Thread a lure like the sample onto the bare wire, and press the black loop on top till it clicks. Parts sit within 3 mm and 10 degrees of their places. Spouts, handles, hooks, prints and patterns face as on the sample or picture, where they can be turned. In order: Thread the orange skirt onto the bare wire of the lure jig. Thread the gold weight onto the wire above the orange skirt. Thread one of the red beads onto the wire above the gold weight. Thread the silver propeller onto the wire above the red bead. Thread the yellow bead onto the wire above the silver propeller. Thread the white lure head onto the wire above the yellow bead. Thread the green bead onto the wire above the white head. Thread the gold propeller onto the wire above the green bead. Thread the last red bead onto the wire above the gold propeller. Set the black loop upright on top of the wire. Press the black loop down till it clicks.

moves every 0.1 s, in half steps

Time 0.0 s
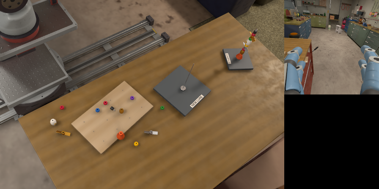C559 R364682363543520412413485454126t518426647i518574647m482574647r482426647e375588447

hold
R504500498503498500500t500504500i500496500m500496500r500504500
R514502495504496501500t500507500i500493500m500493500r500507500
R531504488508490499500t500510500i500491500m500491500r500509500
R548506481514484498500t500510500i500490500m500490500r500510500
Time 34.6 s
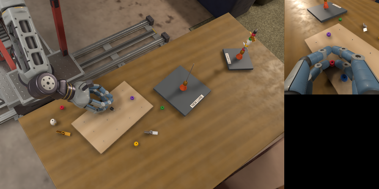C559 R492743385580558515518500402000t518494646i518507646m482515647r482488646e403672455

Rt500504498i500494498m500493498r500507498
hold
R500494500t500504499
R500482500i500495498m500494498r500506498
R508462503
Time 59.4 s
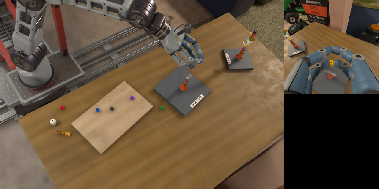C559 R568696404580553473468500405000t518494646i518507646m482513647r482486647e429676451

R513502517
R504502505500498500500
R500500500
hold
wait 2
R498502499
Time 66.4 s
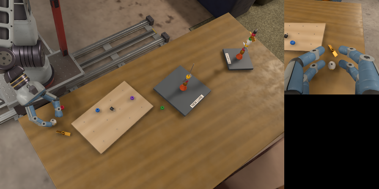C559 R447740362563558448437500423028t518479647i518523647m482523646r482477647e398674484

R500530500t500506500i500495500m500495500r500505500
R500524500t500506500i500495500m500495500r500505500
Rt500506500i500495500m500495500r500505500
Rt500506500i500495500m500495500r500505500
Rt500506500i500494500m500495500r500505500
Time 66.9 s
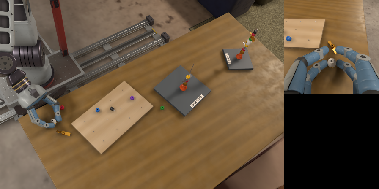C559 R447744362563558448437500423012t518488647i518516647m482517647r482483647e398674482

Rt500506500i500494500m500501500r500500499
Rt500506500i500494500m500501500
Ri500494499r500500499
Ri500494500
Rt500503498i500497498m500495498r500503499
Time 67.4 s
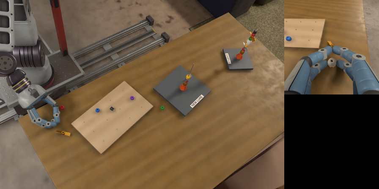C559 R447744362563558448437500423000t518495647i518508647m482518647r482483646e398674482

Rt500506496i500492496m500490496r500508497
Rt500504498i500496497m500494498r500505498
Rr500505499
hold
hold
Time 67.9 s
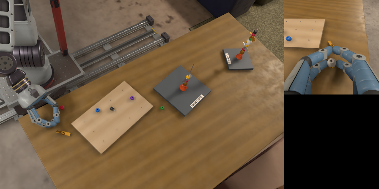C559 R447744362563558448437500423000t518496646i518508646m482516646r482483646e398674482

hold
R500488500
R503474502
R517456507t500502499
R534446515
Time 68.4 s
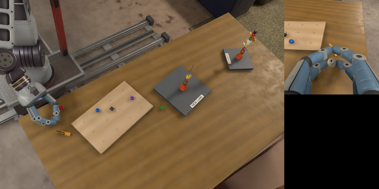C559 R448740363563558448436500423000t518496646i518508646m482516646r482483647e398675485

R562444527
R585448536
R598452541500500500500
R600454543i500496499
R602452544501502498500
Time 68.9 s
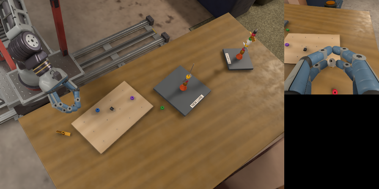C559 R468727371562559448436499423000t518495646i518508646m482516646r482483647e387676487

R602452544
R600452543i500496498
R599452544
R600452543
R600452543
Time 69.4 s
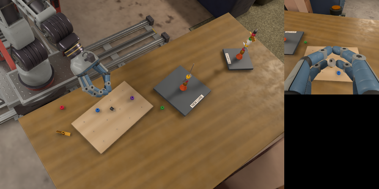C559 R493714381562558447435500424000t518495646i518508646m482516646r482483647e383674475

R600454543502500501500
R600454543
R600454543500502500500
R600454543
R600456543
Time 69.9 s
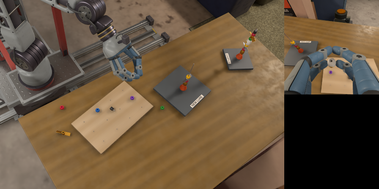C559 R519703391561559447434499425000t518495646i518508646m482516646r482483647e394672463

R600460543
R602466544
R604472543i500497499
R604484543
R604492543
